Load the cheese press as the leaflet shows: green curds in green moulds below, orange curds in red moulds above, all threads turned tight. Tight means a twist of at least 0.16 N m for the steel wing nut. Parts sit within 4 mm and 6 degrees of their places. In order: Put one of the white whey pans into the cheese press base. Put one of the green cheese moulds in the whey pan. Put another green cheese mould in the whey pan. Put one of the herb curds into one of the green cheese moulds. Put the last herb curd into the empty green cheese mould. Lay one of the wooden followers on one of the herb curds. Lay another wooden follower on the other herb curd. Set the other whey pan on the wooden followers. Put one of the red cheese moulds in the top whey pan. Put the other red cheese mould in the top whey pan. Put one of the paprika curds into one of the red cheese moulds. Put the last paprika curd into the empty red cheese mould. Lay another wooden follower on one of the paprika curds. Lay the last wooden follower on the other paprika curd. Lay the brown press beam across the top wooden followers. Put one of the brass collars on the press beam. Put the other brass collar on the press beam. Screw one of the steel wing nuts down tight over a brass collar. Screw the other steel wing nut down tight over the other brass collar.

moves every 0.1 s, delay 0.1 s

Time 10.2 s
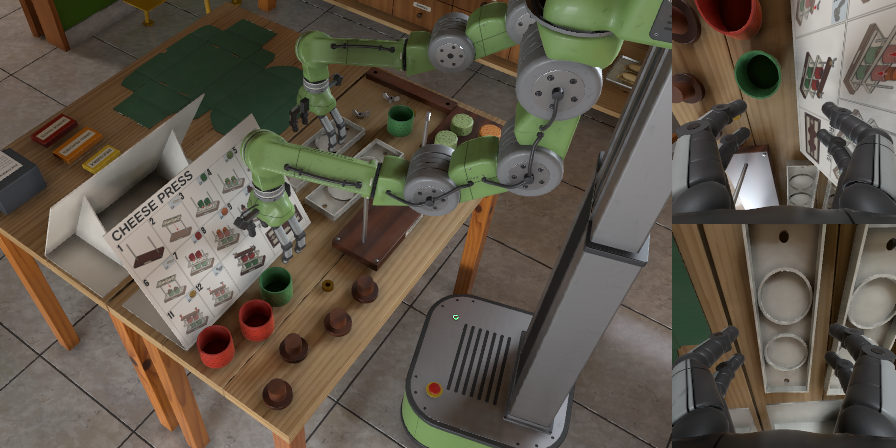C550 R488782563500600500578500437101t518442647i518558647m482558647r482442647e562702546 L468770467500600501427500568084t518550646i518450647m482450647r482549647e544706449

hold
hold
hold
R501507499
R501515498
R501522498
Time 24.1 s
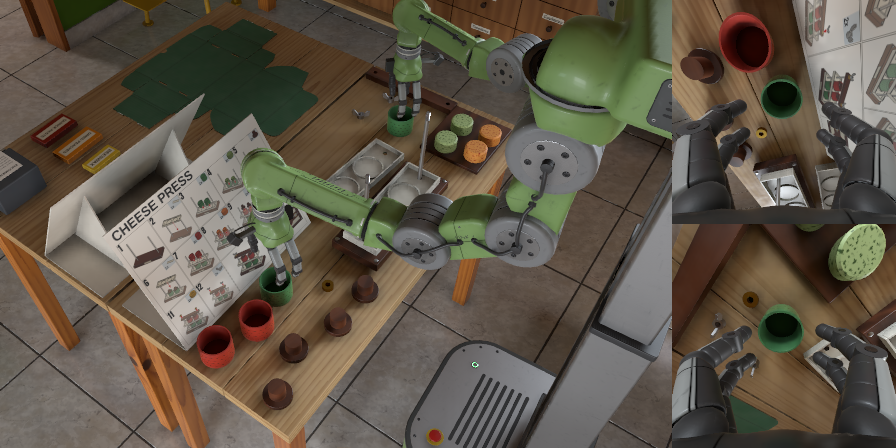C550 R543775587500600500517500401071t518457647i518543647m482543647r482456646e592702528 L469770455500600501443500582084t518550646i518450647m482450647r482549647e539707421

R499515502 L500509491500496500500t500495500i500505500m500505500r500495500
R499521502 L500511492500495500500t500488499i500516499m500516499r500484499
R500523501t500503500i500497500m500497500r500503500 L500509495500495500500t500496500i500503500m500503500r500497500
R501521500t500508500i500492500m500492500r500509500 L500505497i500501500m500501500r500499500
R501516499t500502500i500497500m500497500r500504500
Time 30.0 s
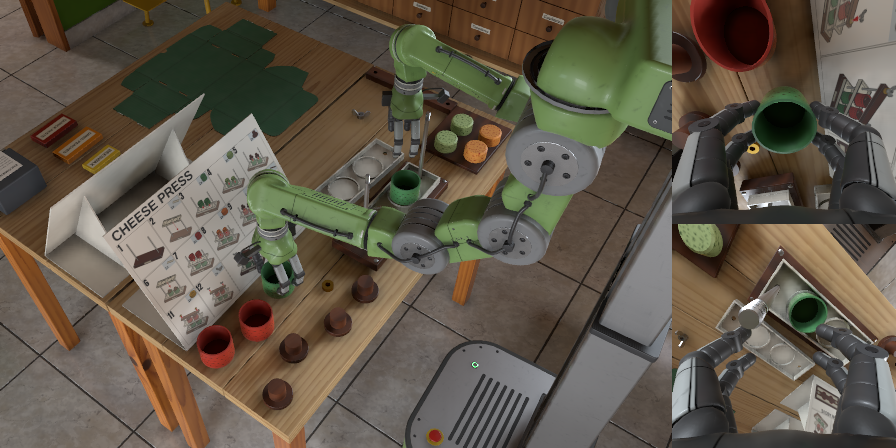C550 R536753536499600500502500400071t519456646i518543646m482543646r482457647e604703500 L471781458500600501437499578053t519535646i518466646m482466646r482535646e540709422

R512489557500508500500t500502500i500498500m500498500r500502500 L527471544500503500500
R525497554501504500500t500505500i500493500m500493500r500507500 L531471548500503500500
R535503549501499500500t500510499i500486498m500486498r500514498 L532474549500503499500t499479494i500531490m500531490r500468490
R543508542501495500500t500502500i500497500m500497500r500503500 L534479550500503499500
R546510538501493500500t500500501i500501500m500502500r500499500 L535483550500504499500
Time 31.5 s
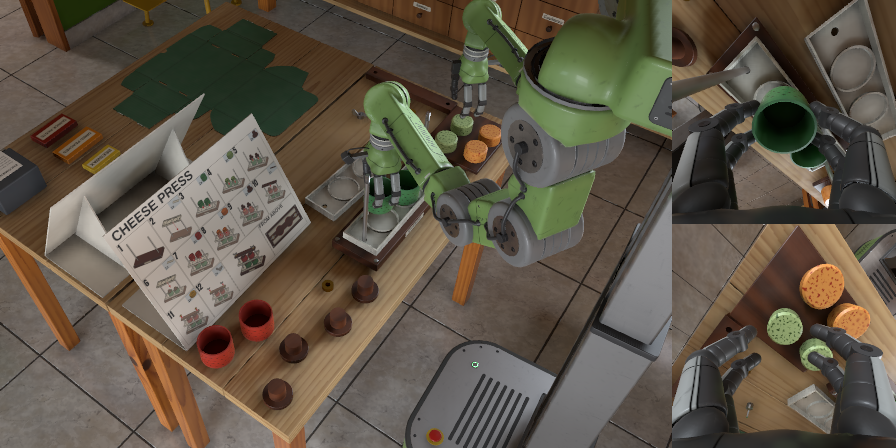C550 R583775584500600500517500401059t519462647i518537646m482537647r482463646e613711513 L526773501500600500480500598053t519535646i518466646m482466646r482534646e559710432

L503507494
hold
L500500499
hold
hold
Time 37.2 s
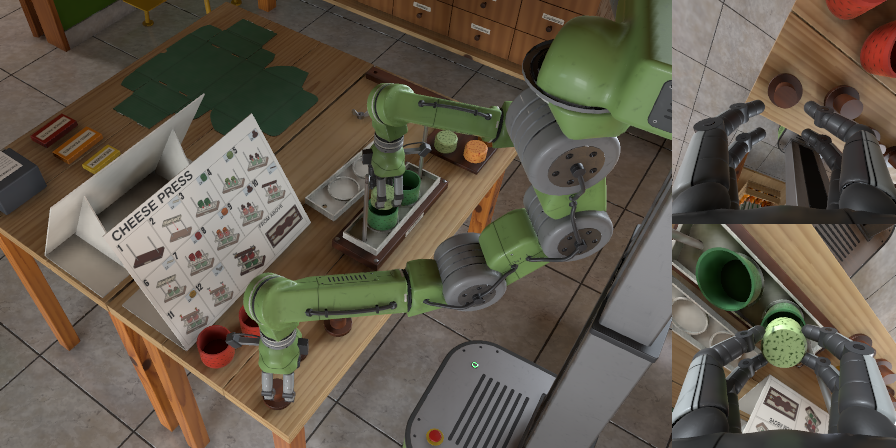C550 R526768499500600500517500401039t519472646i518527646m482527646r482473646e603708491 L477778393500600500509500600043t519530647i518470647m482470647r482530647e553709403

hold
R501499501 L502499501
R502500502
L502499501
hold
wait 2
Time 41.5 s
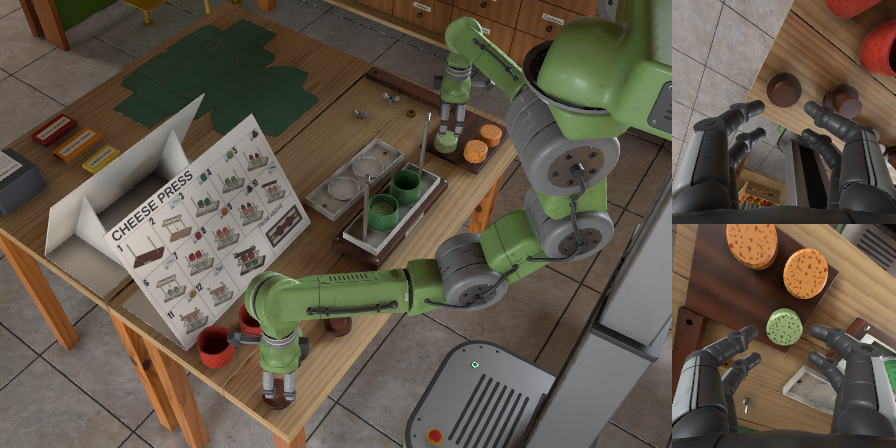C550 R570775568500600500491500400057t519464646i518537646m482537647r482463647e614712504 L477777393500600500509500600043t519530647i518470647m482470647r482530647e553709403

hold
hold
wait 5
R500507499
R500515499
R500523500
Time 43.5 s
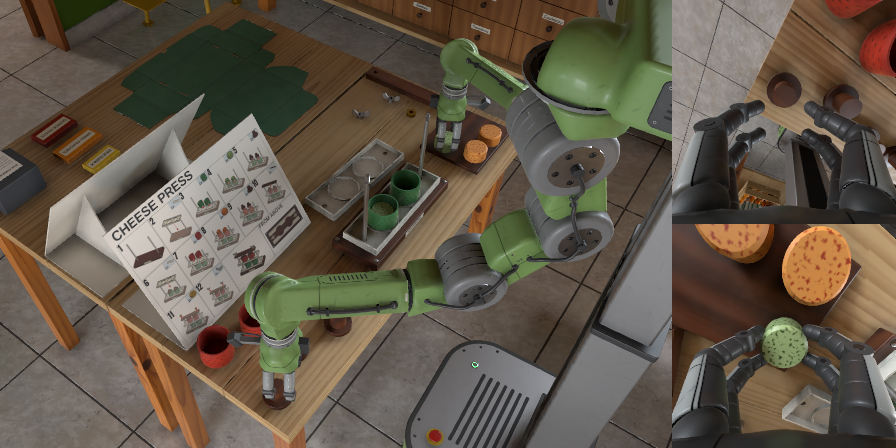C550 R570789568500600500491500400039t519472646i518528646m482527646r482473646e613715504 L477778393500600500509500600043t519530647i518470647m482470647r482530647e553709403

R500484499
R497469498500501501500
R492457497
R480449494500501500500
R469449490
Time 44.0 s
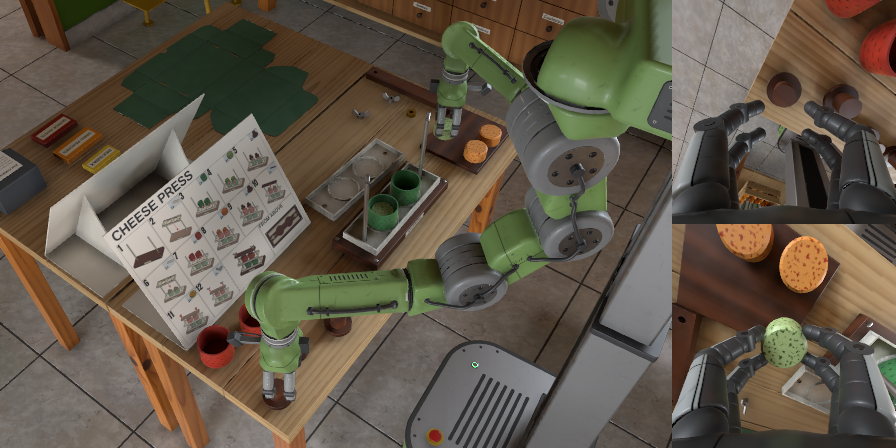C550 R566772566499600501490501401039t519473646i518528646m482527646r482473646e613711504 L477777393500600500509500600043t519530647i518470647m482470647r482530647e553709403

R459455485499501500500
R453463481499502500500e476485510
R452471473499500500500e476488505
R454476464499497500500
R464486453499493500500
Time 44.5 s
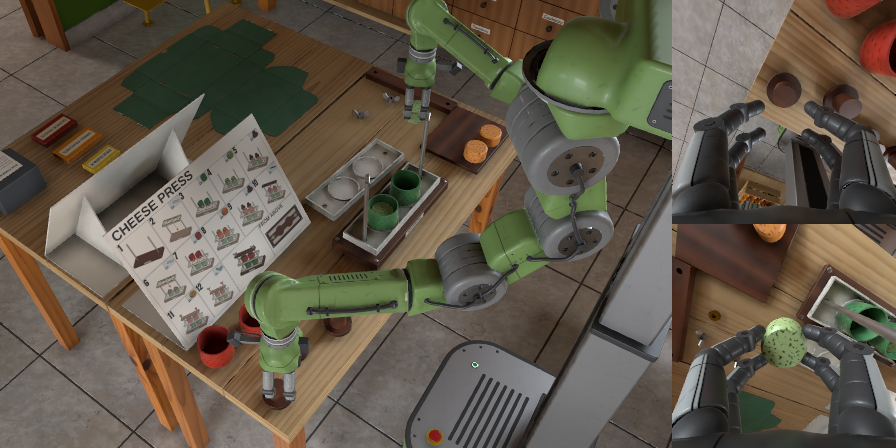C550 R542754554500600501490501400038t519473646i518527646m482527646r482473646e602704506 L477777393500600500509500600043t519530647i518470647m482470647r482530647e553709403

R476495445499490500500
R492508442499488501500
R505518444499487501500
R512528452499488500500
R513531464499490500500
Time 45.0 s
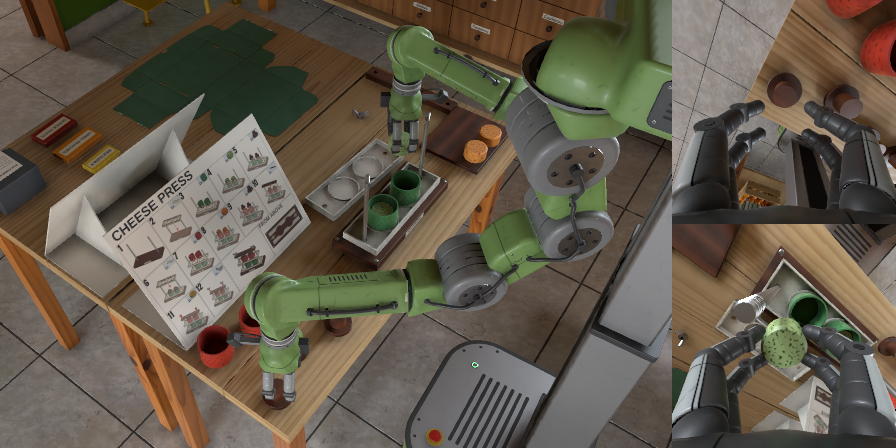C550 R538759525500600501511501401038t519473646i518527646m482527646r482473646e608707495 L477777393500600500509500600043t519530647i518470647m482470647r482530647e553709403

R509527479499494500500
R505519491
R502510497500499501500
hold
hold
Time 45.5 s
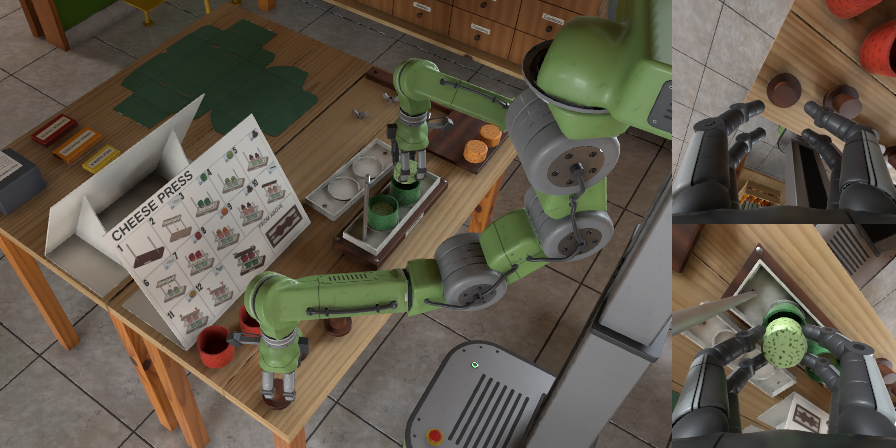C550 R540768519500600501517501401038t519473646i518527646m482527646r482473646e613710493 L477778393500600500509500600043t519530647i518470647m482470647r482530647e553709403

hold
hold
hold
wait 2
R501505500 L501507500
R501510500 L501516500
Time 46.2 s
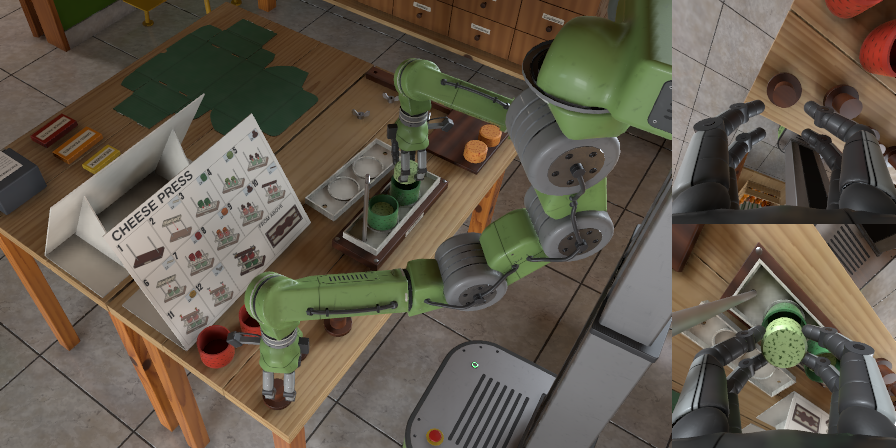C550 R540768519500600501517501401038t519473646i518527646m482527646r482473646e613710493 L477778393500600500509500600043t519530647i518470647m482470647r482530647e553709403

R502512500 L502522500
R501511500t500505498i500493498m500493498r500507498 L502524500t500497500i500503500m500503500r500497500
R501507500t500502500i500498500m500498500r500502500 L501522500t500491500i500506500m500509500r500492500
R501503500t500499500i500501500m500501500r500499500 L501517500t500495500m500510500r500489500
R502500500500500500500t500499500i500501500m500501500r500499500 L501508500t500495500i500506500m500505500r500495500
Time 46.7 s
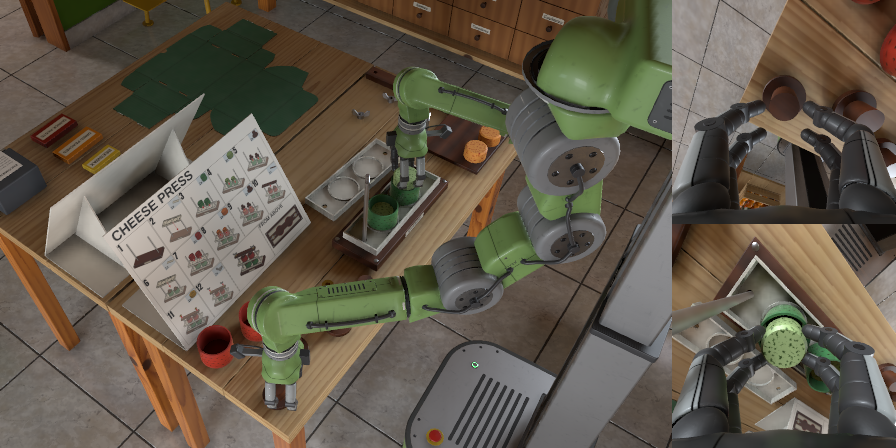C550 R540774519500600500517501401040t519472646i518528646m482528646r482473646e613712493 L477790393500600500509500600035t519524647i518474647m482474647r482526647e552712403

Rt500498500i500502500m500502500r500498500 L501503500t500496500i500506500m500504500r500495500
Rt500498500i500502500m500502500r500498500 Lt500496499i500505499m500504499r500497499
Rt500494500i500506500m500506500r500494500 Lt500493498i500510497m500509497r500492497
Rt500493500i500507500m500507500r500493500
R500498500i500505500 Lt500492498i500511497m500507498r500493498
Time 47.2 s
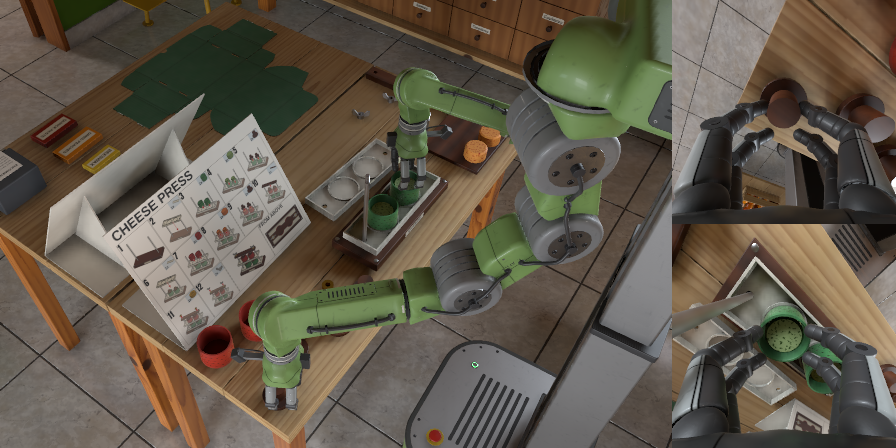C550 R540774519500600500517500401049t519468646i518533646m482532646r482468646e613712493 L477791393500600500509500600030t519522647i518476647m482484645r482517645e552712403

R501492500 Li500511497
R501484502t500498500i500502500m500503500r500497500 L501498500r500498500
R498471508500501500500t500498500i500502500 L502492500
R494460518500502500500t500497500i500503500m500503500r500497500 L502484502500501500500
R488459533499504500500t500495500i500505500m500505500r500495500 L503472512500503500500
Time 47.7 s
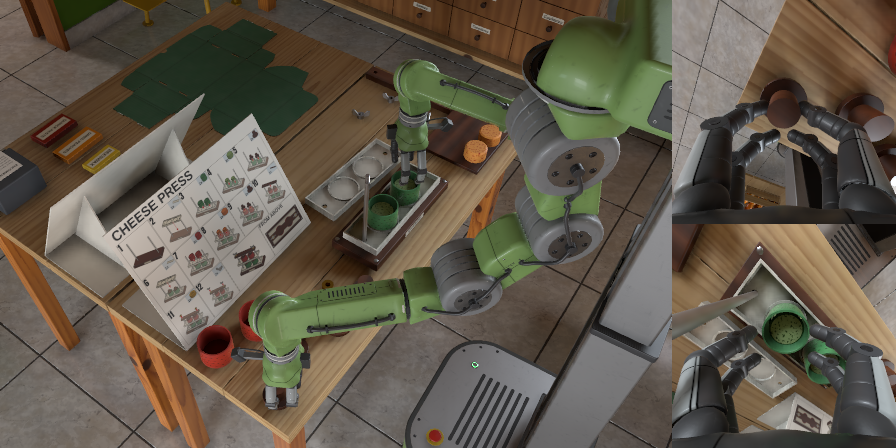C550 R540767521500600501516501401058t519463646i518537646m482537646r482463646e612710493 L477790393500600500509500600029t519522647i518477647m482489644r482512644e552712403

R486466547499505500500t500497500i500503500m500503500r500497500 L504464525500505500500
R491478558t500494500i500507500m500507500r500493500 L507463540500507500500
R500490562500499499500t500498500i500503500m500502500r500497500 L509467552500509500500
R516502558501493500500t500493500i500508500m500507500r500492500 L511472558500511499500
R532510550501487500500t500498500i500502500m500502500r500498500e506511515 L511477560500512499500e500495505
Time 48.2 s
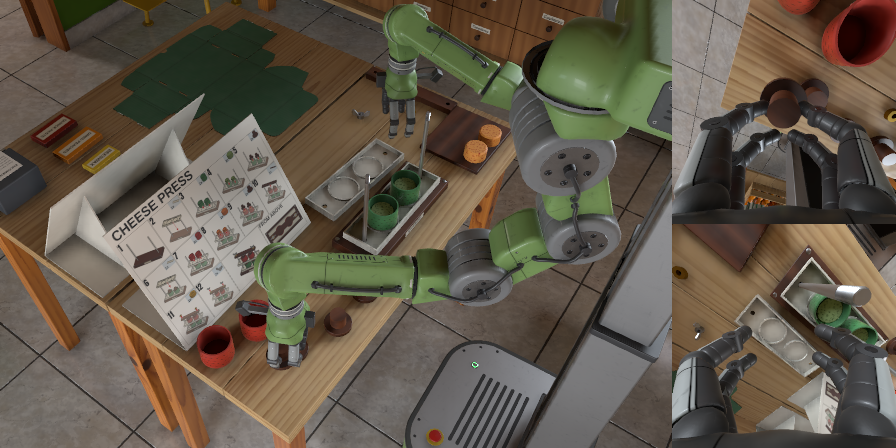C550 R535752546500600499512499401071t519456646i518543646m482543646r482457646e599702505 L479774409499600500520500598029t519522647i518477647m482489644r482512644e557709406

R546520535501483500500t500493500i500507500m500507500r500493500 L511480561501512499500e497490510
R552526522501482500500t500494500i500507500m500507500r500493500 L512483562501512499500
R551531510501483500500 L512485562501511500500
R543532503501486500500 L513488562501511500500
R528526500501491500500r500499500 L514489563501512500500
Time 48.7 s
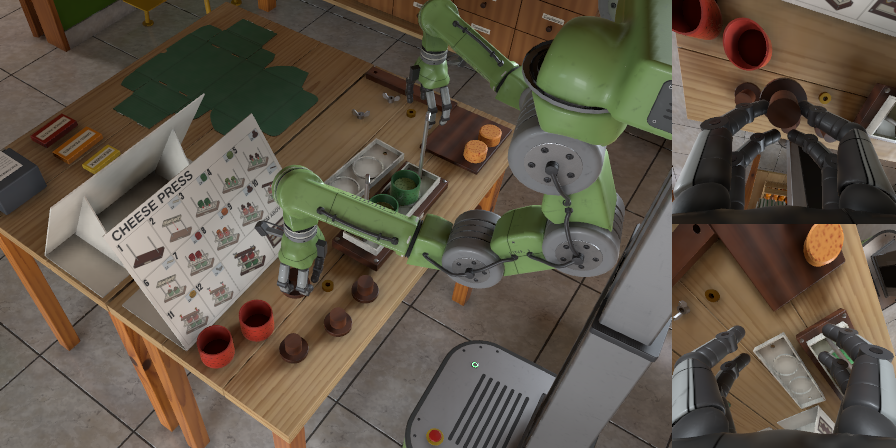C550 R557763563500600499539499408087t519448646i518552646m482551646r482448646e608710507 L485764441499600499540501592029t519522647i518477647m482489644r482512644e556705412

R514518500501495500500 L515491563501512499500
R506509500 L518492562501512499500
L521491561501512500500
L526490559501513500500
L531491557501513500500
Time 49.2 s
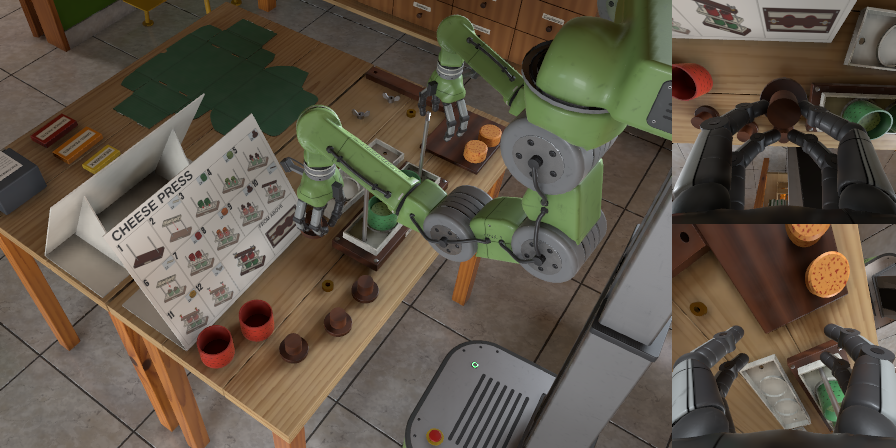C550 R565772564500600500548500412089t519448646i518553646m482552646r482447646e613714503 L495759477500600499561501579029t519522647i518477647m482489644r482512644e551702426

L537491553502513500500
L542491549502514500500
L548494543501514499500
L553497536501515499500
L558502526501515500500
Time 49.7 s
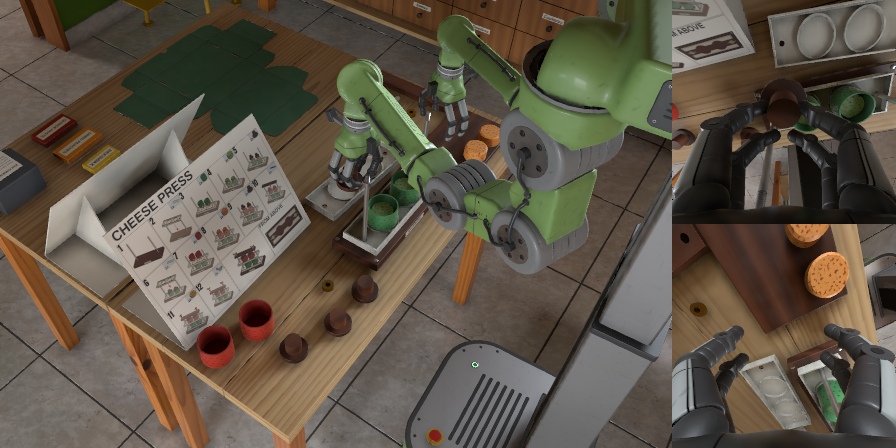C550 R565772564500600500548500412089t519448646i518553646m482552646r482447646e613714503 L516755504500600499579501562029t519522647i518477647m482489644r482512644e555699437

L560507515501514500500
L555514505501512499500
L546519500501510499500
L529520498500506499500
L513516498
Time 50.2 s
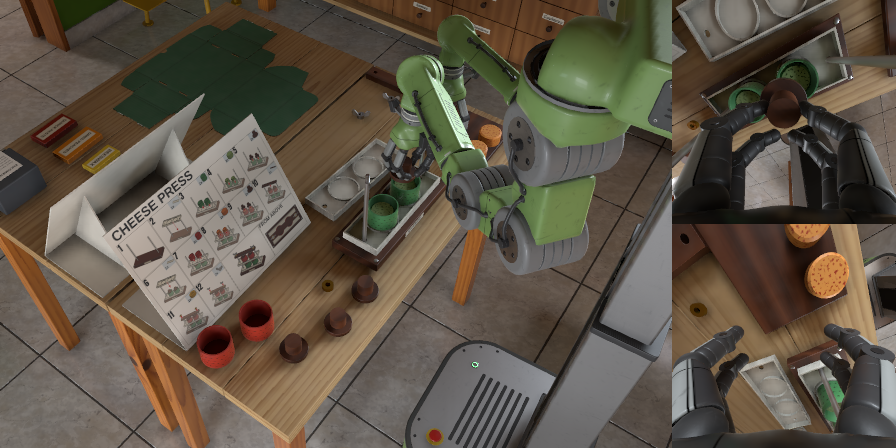C550 R565772564500600500548500412089t519448646i518553646m482552646r482447646e613714503 L544762510499600500591501542029t519522647i518477647m482489644r482512644e564703435

L504509498
hold
hold
hold
hold
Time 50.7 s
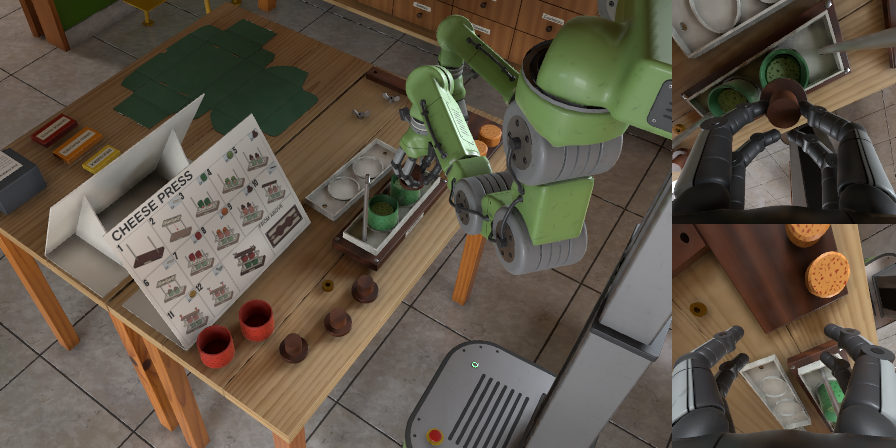C550 R565772564500600500548500412089t519448646i518553646m482552646r482447646e613714503 L546765510500600500591500542029t519522647i518477647m482489644r482512644e564704434

hold
R500499498 L499500498
hold
hold
L500499498
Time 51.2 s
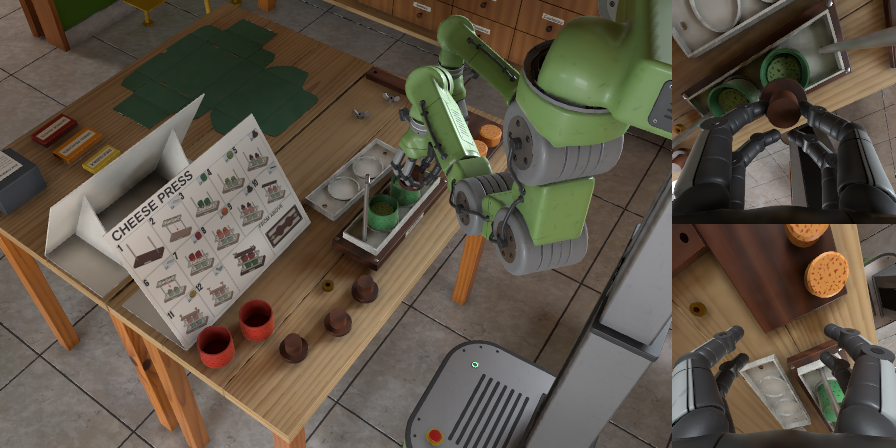C550 R565772564500600500548500412089t519448646i518553646m482552646r482447646e613714503 L545765509500600500591500542029t519522647i518477647m482489644r482512644e564704434

hold
hold
L497500506
L495501512
L494504514501500499500
L495507511
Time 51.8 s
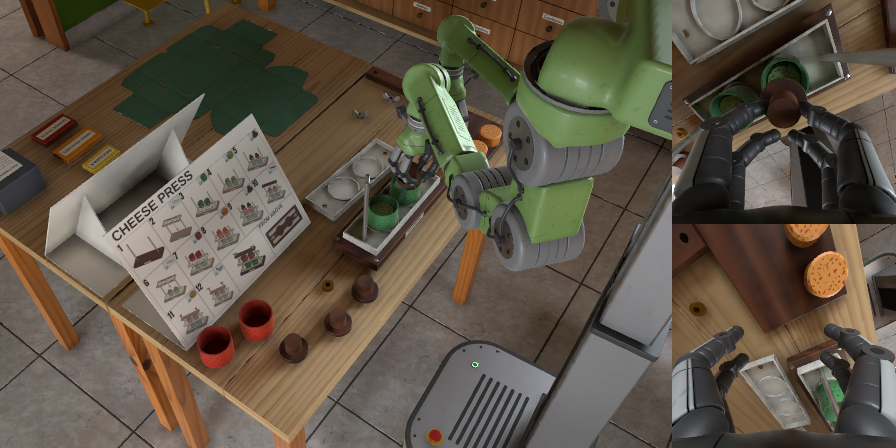C550 R565772564500600500548500412089t519448646i518553646m482552646r482447646e613714503 L544766513501600500591499542029t519522647i518477647m482489644r482512644e563704439

L497510506
L499512502
L500513499
L500511499t500494498i500508498
L501507499t500498499i500503499
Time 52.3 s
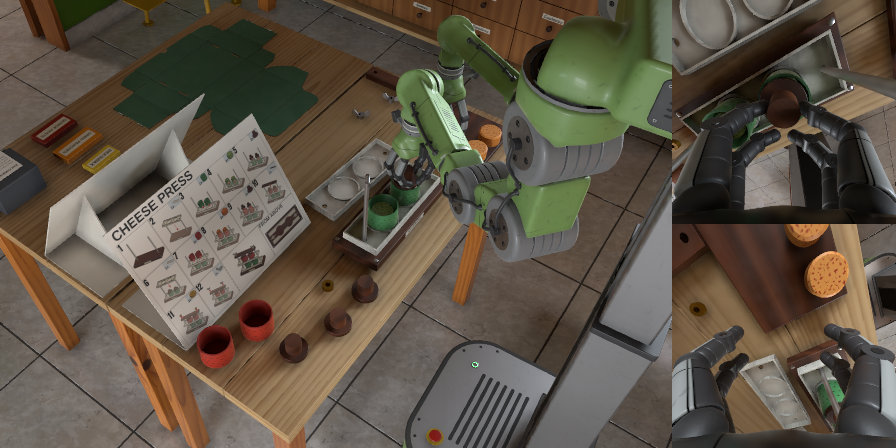C550 R565772564500600500548500412089t519448646i518553646m482552646r482447646e613714503 L542773515501600500591499542029t519522647i518477647m482489644r482512644e562705441

L500503499t500501500i500499500m500499500r500501500
Lt500501500i500499500m500498500r500502500
L500498498t500502500i500498500m500497500r500503500
L501492498t500502500i500498500m500497500r500503500
L501485498t500505500i500495500m500492501r500508501
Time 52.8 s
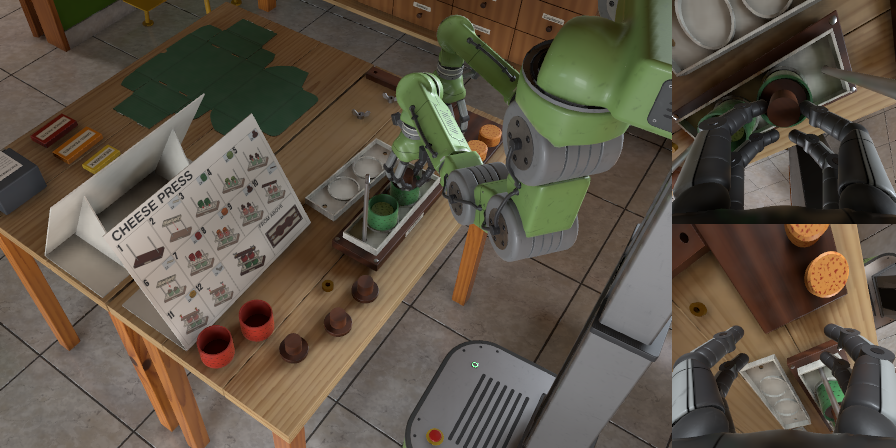C550 R565772564500600500548500412089t519448646i518553646m482552646r482447646e613714503 L542773515501600501591499542034t519524647i518474647m482486644r482515644e562705440

L500476497t500507500i500492500m500485502r500514502
L500470493i500495499m500485502r500513502
L498470478499498500500i500498500r500510502
L495473462499496500500m500494501
L493480447499495500500i500501500r500503501
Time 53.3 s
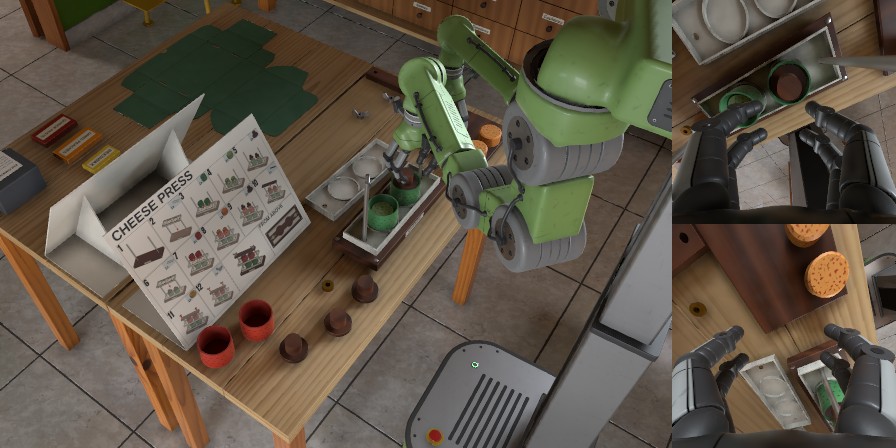C550 R565772564500600500548500412089t519448646i518553646m482552646r482447646e613714503 L541759507501600501590499544047t519531647i518468647m482471646r482529647e563703432

L492488439499494500500t500499500r500501500
L489497436499493500500
L486504437499493500500
L481510439498493500500
L477514441498493501500i500501500
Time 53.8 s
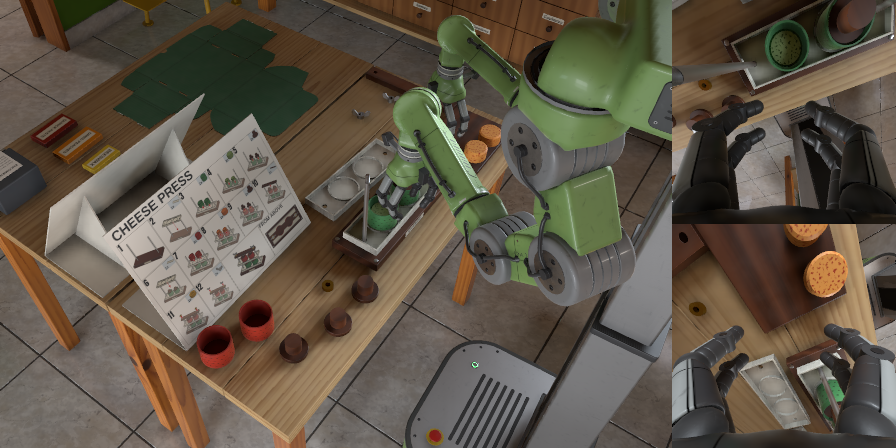C550 R565772563500600500548500412089t519448646i518553646m482552646r482447646e613714503 L535757475501600502584498555045t519530647i518469647m482470647r482530647e571704407

L473521446498494501500
L470527451498494501500
L472533461499494501500
L478535471499496501500
L487529483499498501500
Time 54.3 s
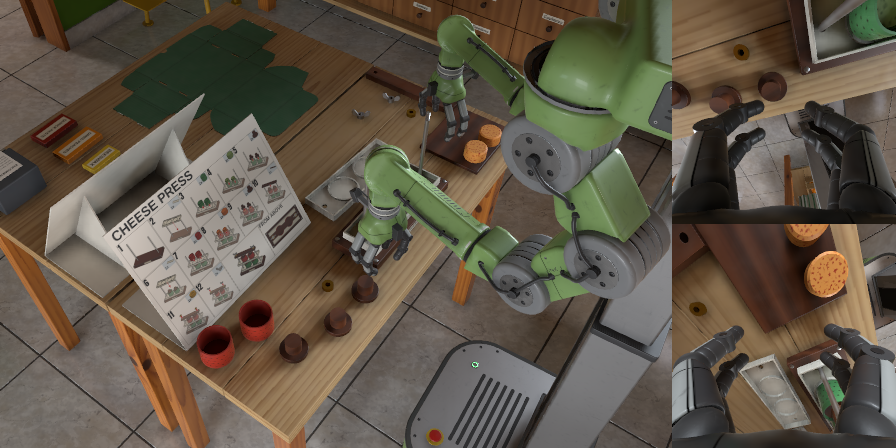C550 R565772564500600500548500412089t519448646i518553646m482552646r482447646e613714503 L521772453500600501578499563045t519530647i518470647m482470647r482530647e577707400

L494520492
L498510497
hold
hold
hold
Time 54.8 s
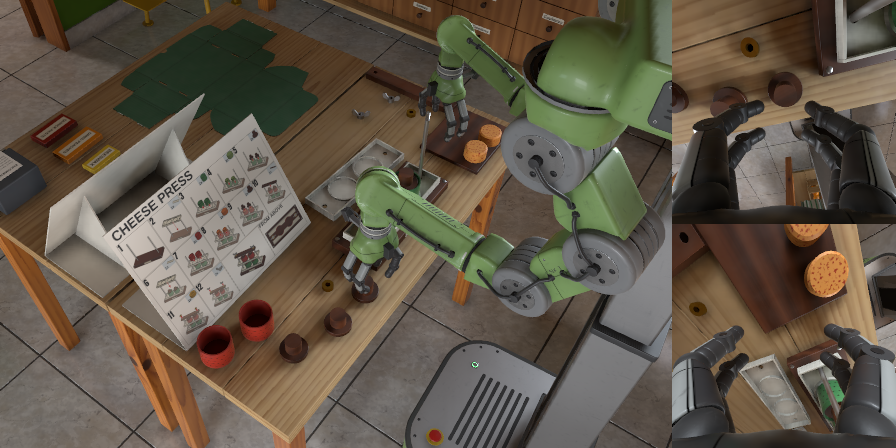C550 R565772564500600500548500412089t519448646i518553646m482552646r482447646e613714503 L519777451500600500577500563045t519530647i518470647m482470647r482530647e577709400

hold
hold
L501500500
hold
L501500499
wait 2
L500507499
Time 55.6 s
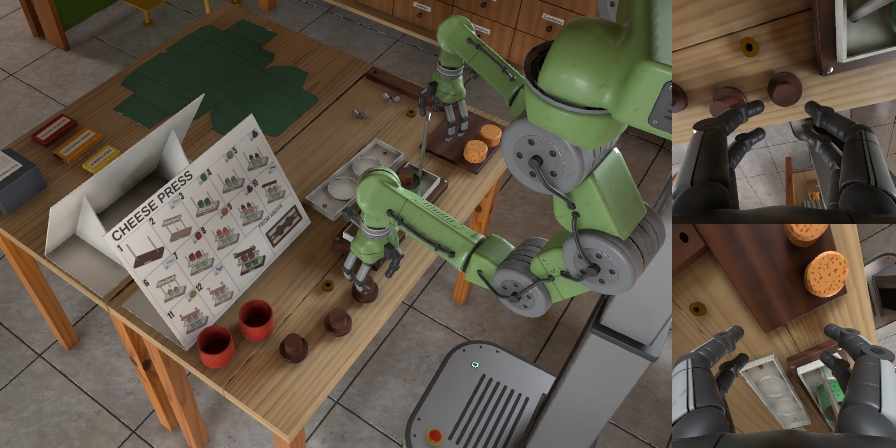C550 R565772564500600500548500412089t519448646i518553646m482552646r482447646e613714503 L519777451500600500577500563045t519530647i518470647m482470647r482530647e577709400

L500516500
L501523500
L501525500t500496500i500503500m500503500r500497500
L500522499t500494500i500509500m500508500r500492500
L500516499t500494500i500511500m500511500r500489500
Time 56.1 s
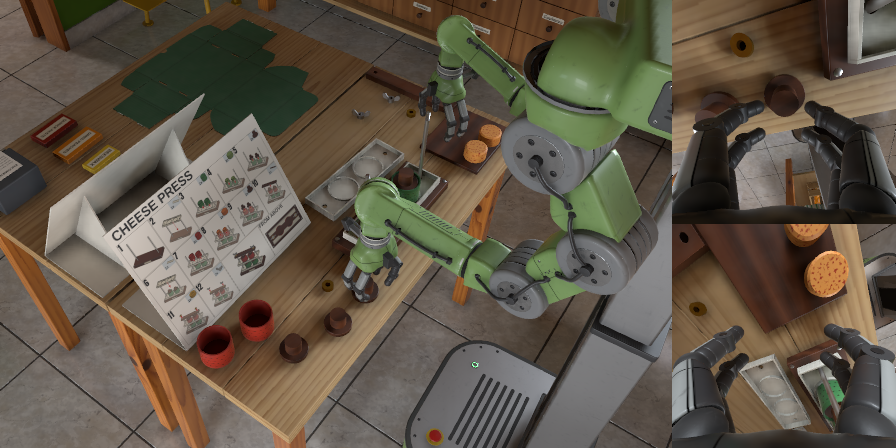C550 R565772564500600500548500412089t519448646i518553646m482552646r482447646e613714503 L519788451500600500577500563042t519528647i518471647m482471647r482529647e576712401

L501509499t500494500i500505500m500505500r500495500
Lt500494500i500504500m500505500r500495500
L501500499t500496499i500504499m500503499r500497499
Lt500494497i500511496m500508497r500492497
Lt500494497i500512496
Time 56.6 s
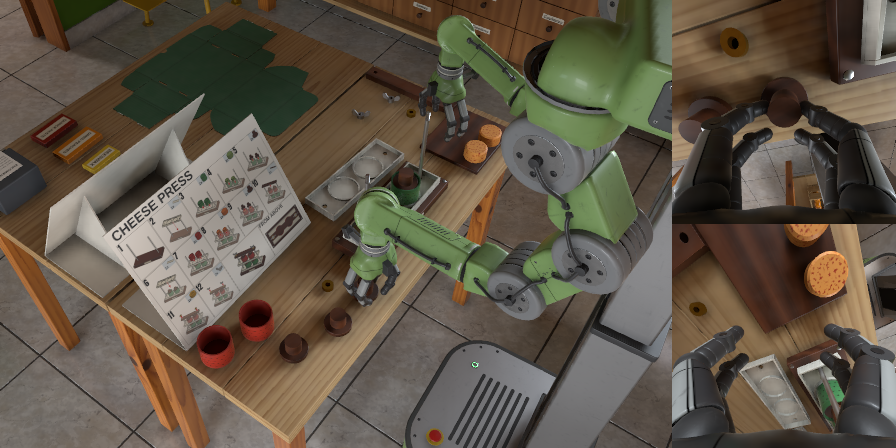C550 R565772564500600500548500412089t519448646i518553646m482552646r482447646e613714503 L519791451500600500577500563031t519523647i518477647m482480646r482520646e576713401

Lt500492497i500513496m500507498r500493498
Li500512497
L500498500
L501492500
L502483501500498500500
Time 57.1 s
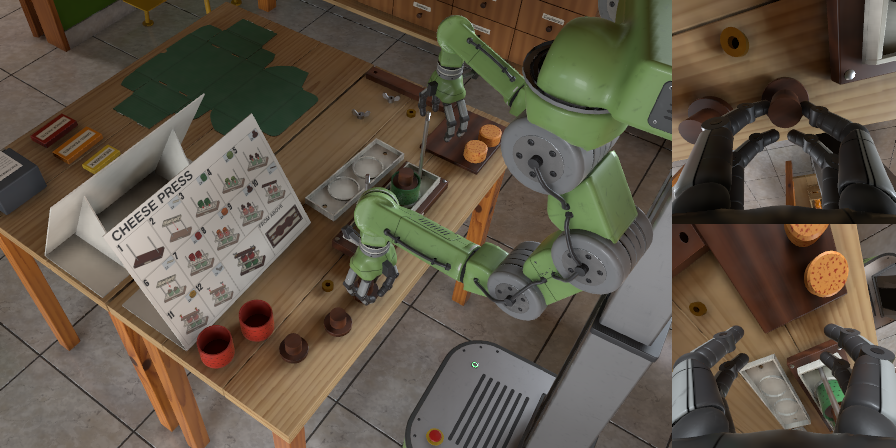C550 R565772564500600500548500412089t519448646i518553646m482552646r482447646e613714503 L519791451500600500577500563029t519523647i518478647m482488644r482512644e576712401

L507469506500494500500
L512456513500488500500
L520450523500481499500
L525450532500475499500
L525456542500473499500
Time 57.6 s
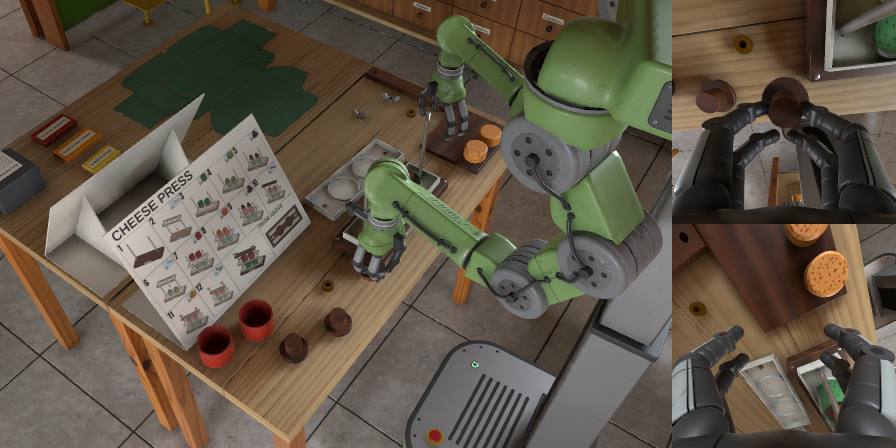C550 R565772563500600500548500412089t519448646i518553646m482552646r482447646e613714503 L524773457499600500565500576029t519523647i518478647m482488644r482512644e577709400

L523464549500473499500
L520475557500475499500
L518488560500478499500
L514504555500482499500
L511516547501486500500
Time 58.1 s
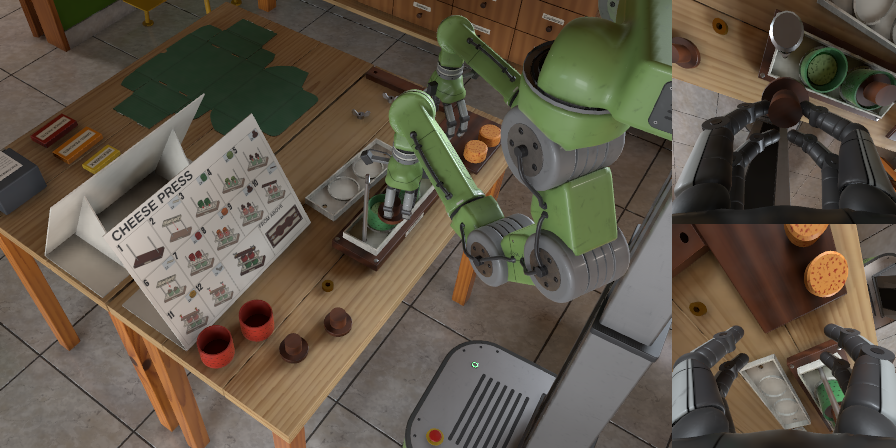C550 R565772564500600500548500412089t519448646i518553646m482552646r482447646e613714503 L535758487500600499522501598029t519523647i518478647m482488644r482512644e566707419

L507519531501491500500
L503515516502495500500
L501509505
hold
hold
